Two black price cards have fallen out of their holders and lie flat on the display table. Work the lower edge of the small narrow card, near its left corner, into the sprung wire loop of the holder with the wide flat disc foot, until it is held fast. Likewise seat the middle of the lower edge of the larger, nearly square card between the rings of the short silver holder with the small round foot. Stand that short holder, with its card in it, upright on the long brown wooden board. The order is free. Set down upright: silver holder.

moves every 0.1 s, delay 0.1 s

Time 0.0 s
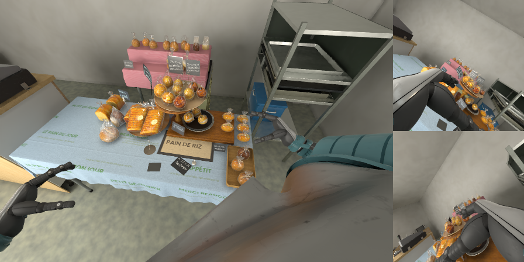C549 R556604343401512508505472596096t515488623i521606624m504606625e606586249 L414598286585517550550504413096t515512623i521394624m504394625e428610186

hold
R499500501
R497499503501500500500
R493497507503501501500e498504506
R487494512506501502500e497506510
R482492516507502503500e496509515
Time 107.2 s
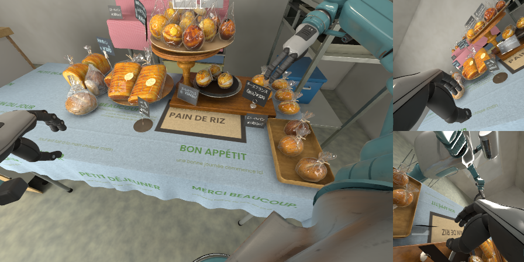C549 R562558355473596508425484435044t515518624i521576625m504576626e612536306 L421567299492591542516542411046t515484624i521422625m504422625e381538201

hold
R500499499500501501500
hold
hold
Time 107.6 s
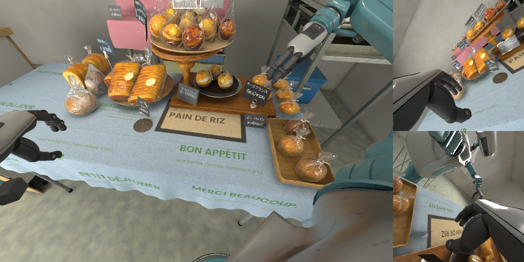C549 R562557352473596508423484439046t515516624i521578625m504578626e613537304 L421567299492591542516542411046t515484624i521422625m504422625e381538201

hold
R500501500
hold
hold
hold
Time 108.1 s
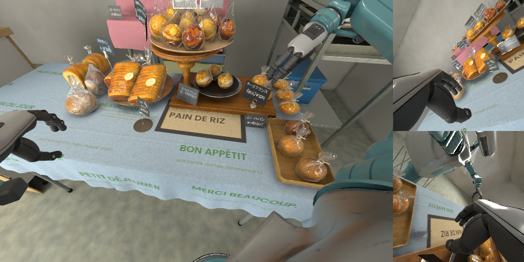C549 R562557352473596508423484439046t515516624i521578625m504578626e613537304 L421567299492591542516542411046t515484624i521422625m504422625e381538201

hold
hold
hold
hold
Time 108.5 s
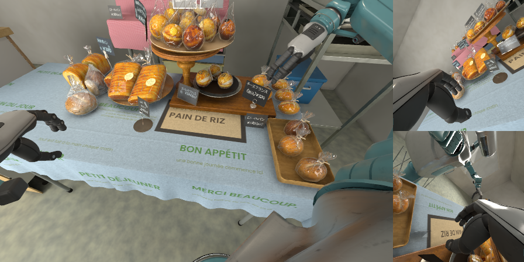C549 R562557352473596508423484439046t515516624i521578625m504578626e613537304 L421567299492591542516542411046t515484624i521422625m504422625e381538201

hold
hold
hold
hold
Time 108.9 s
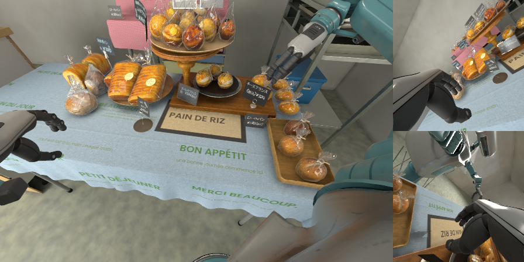C549 R562557352473596508423484439046t515516624i521578625m504578626e613537304 L421567299492591542516542411046t515484624i521422625m504422625e381538201

done
